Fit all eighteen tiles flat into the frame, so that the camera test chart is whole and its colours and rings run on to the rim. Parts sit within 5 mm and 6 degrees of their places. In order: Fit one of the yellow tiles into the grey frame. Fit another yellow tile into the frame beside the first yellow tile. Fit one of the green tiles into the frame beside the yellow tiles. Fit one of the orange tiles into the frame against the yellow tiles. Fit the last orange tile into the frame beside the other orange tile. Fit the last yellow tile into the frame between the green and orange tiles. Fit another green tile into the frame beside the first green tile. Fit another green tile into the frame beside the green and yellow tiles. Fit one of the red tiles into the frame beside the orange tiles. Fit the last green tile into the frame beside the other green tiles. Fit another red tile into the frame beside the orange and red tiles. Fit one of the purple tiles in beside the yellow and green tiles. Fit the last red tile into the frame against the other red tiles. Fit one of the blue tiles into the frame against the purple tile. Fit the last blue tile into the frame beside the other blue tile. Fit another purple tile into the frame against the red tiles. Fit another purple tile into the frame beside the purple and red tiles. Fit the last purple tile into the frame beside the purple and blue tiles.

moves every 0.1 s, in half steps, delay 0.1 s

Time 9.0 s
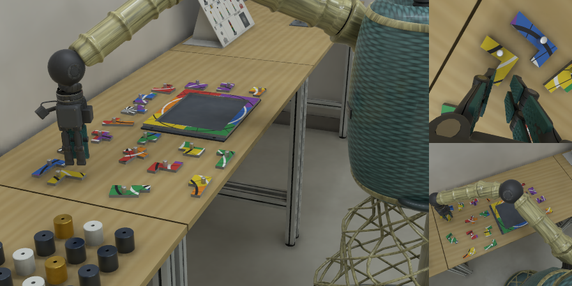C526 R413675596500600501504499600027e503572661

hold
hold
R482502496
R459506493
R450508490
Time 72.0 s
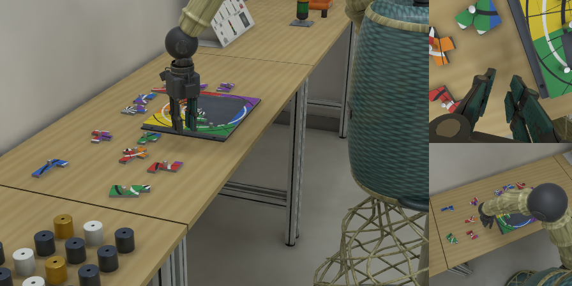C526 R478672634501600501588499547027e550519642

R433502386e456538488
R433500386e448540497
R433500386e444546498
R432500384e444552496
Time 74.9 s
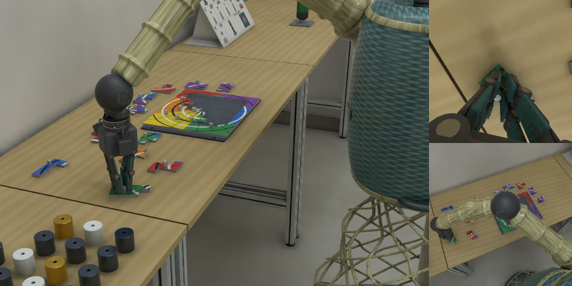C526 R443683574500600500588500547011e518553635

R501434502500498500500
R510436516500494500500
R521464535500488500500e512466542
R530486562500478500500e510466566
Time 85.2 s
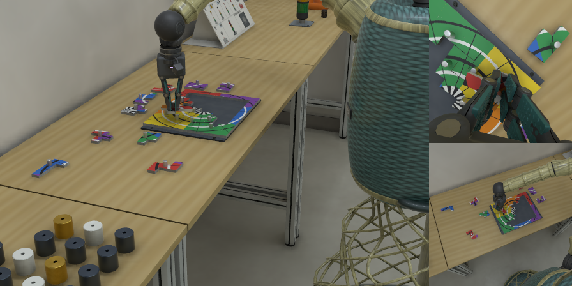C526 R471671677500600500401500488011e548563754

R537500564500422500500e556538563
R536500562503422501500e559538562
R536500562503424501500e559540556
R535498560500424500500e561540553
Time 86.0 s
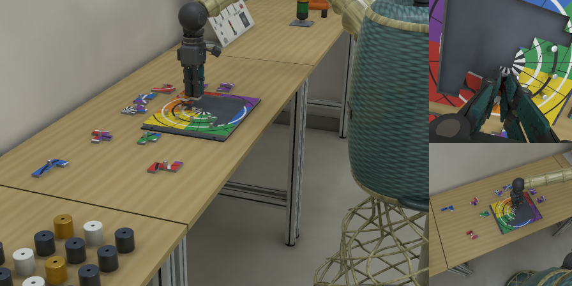C526 R486671703500600500466499406011e573580779

R506526511500486500500
R503532503500494500500
R500526500
R500514500
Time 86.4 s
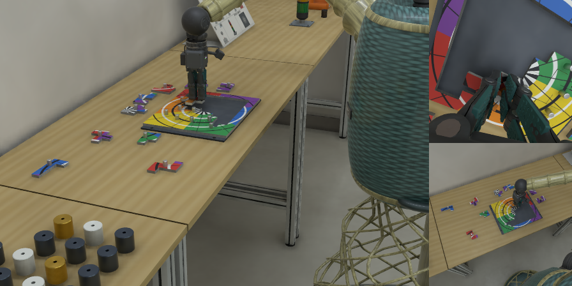C526 R487677706500600500479500402011e575583781

hold
hold
hold
hold
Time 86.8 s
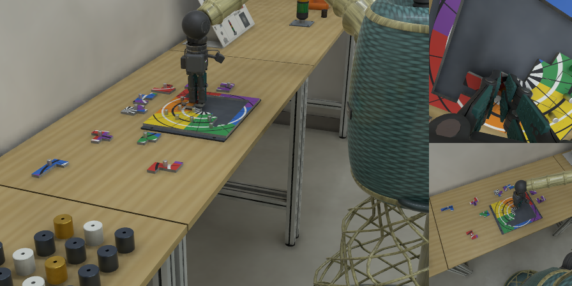C526 R487679707500600500479500402011e574584781

hold
hold
R501500496
hold
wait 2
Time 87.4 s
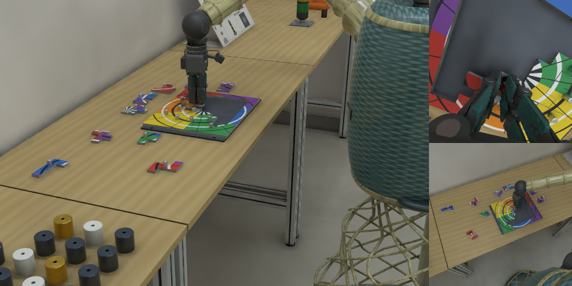C526 R487679706500600500479500402011e574584780

R500498500
R498500501
R499502503
R499506503
R500508500
R499510498
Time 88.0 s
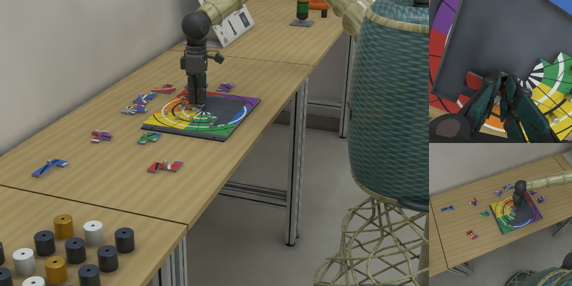C526 R487679707500600500479500402011e574584780

R499510498
R499506498
R500502500
hold
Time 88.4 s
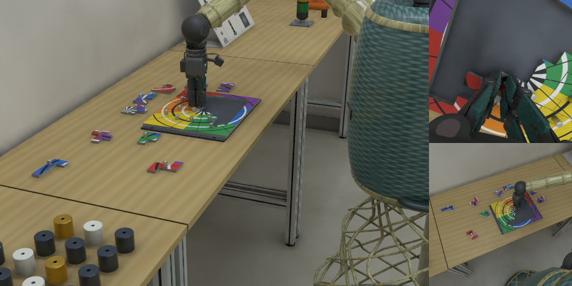C526 R487681707500600500479500402011e573584780

hold
R501500497500500500510
R501500497500500500507
hold
R500500500
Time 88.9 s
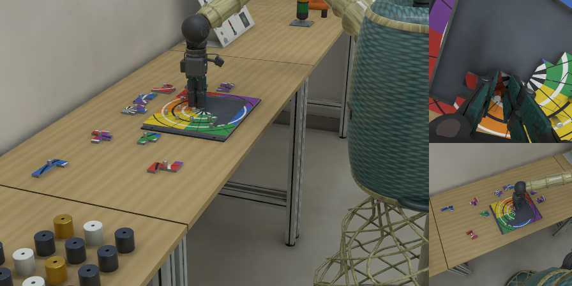C526 R487682707500600500479500402020e573584780

hold
hold
R499472498e508500504
R499448496500500500509
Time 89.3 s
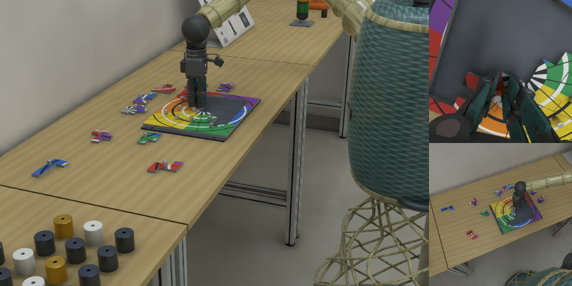C526 R487681707500600500479500402018e573584780

R492452484500502500500
R482472466
R468488443500502500500
R457496424500504500500e424466446
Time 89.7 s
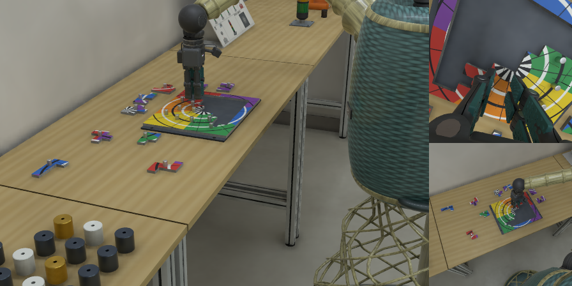C526 R485673703500600500479500402027e572580778

R449498407500504500500e410466434
R445500401500504500500e407470426
R442500399500504500500e409474421
R445500401498504501500e416480421
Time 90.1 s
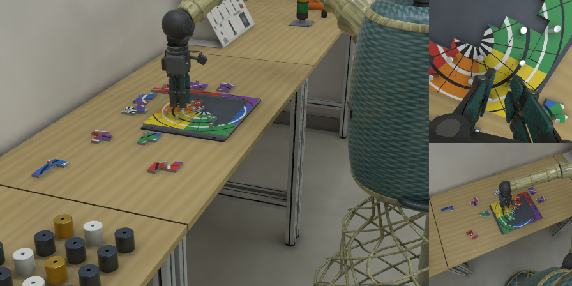C526 R473672682500600501475501403027e553573764

R444500399498504501500e420484420
R445500401499504503500e425490418
R450500409501504502500e436494425
R458500426
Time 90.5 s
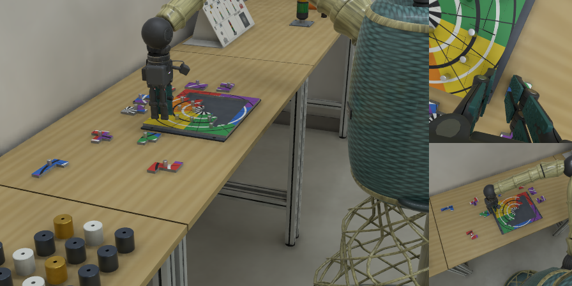C526 R462673663501600500473500404027e535569746

R469506447498502501500
R479514465
R487518481
R495518491
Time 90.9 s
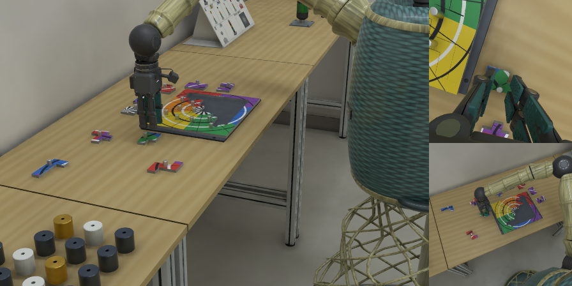C526 R455675650501600500471500404027e526569734

R499510498
hold
hold
R500500500
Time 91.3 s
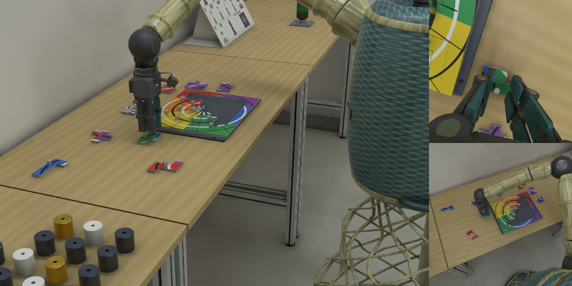C526 R454677649500600500471500404027e525570733

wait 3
R500500500
hold
hold
R499510503
R498522505
R497528503
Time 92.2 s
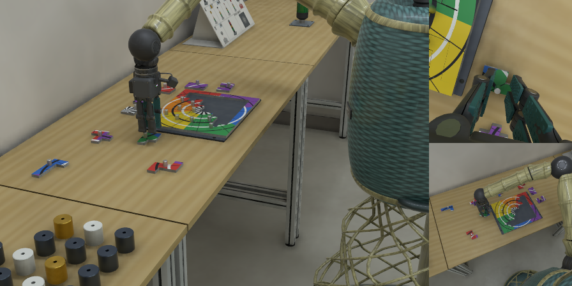C526 R454678650500600500471500404027e524571733

R500526500e492516501
R501516497
hold
R500500500
